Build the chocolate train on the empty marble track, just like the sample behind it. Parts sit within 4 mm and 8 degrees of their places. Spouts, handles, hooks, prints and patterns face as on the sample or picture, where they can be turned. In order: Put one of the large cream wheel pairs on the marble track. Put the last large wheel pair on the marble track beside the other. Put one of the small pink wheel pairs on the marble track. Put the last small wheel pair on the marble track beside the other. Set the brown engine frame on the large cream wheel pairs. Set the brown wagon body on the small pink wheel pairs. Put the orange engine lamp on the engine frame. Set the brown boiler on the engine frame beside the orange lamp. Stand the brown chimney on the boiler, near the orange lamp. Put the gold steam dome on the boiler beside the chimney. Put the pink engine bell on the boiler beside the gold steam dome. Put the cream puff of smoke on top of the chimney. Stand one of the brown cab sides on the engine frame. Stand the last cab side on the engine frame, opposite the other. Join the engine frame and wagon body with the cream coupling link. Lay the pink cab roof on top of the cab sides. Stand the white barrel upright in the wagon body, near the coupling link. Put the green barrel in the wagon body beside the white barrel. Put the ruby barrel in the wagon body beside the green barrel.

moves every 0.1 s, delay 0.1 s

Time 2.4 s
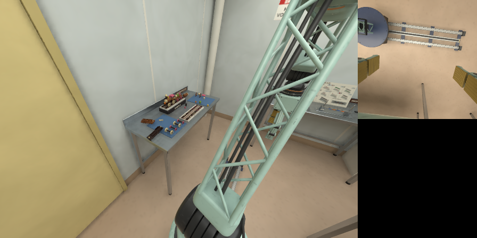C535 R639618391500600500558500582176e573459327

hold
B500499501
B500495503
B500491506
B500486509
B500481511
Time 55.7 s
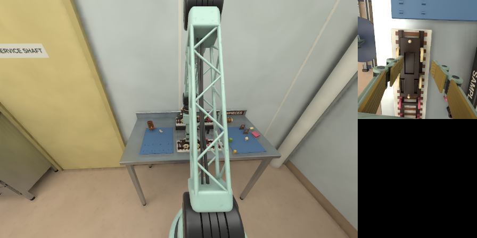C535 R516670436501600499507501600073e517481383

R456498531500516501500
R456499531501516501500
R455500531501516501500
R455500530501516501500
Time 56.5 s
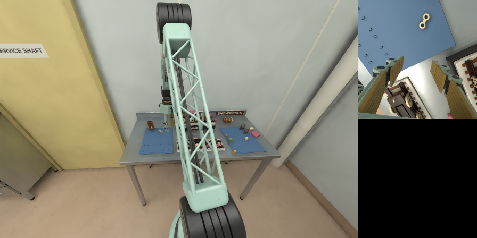C535 R477668463501600498554501584073e494493392

R455501531502515501500
R455500531502515501500
R456500531502516502500
R456501530502516502500
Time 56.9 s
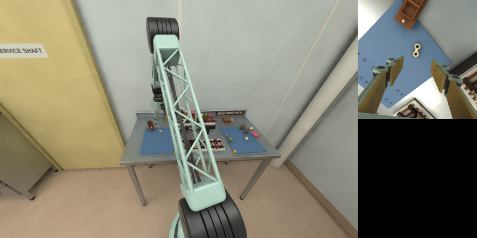C535 R457668477502600498573500568073e482502397

R456502531502516501500
R457503530502515501500
R460505528502514501500
R468507523502512501500
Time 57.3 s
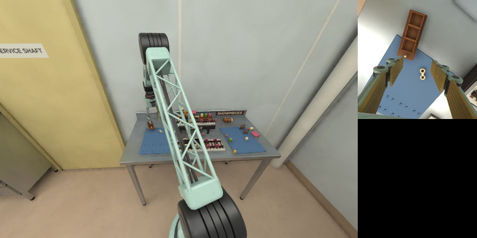C535 R438668490502600498587499548073e472514402

R476509517502509502500
R487508511502505502500
R495506505
R499504502
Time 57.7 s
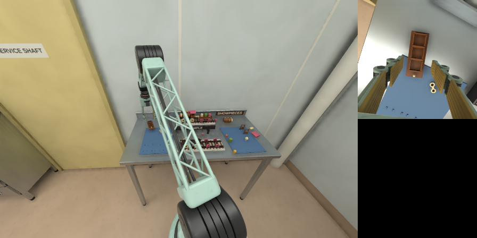C535 R427671497501600499594499535073e465524407

R500501501501500501500
R500500500
hold
R500501500
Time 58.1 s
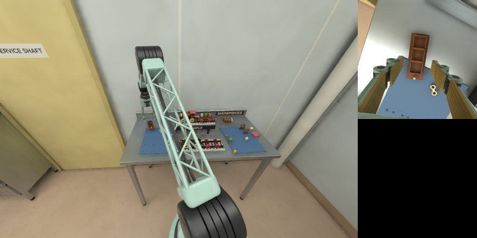C535 R426672498501600500594500535073e465524407

R500506501499500500500
R500513501497500499500
R499523502494500498500
R498529503493500497500
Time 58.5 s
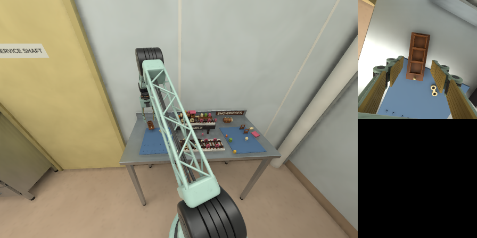C535 R426674498501600498594500535073e465527408

R499529503495500498500
R500524501
R500516500
R500509500
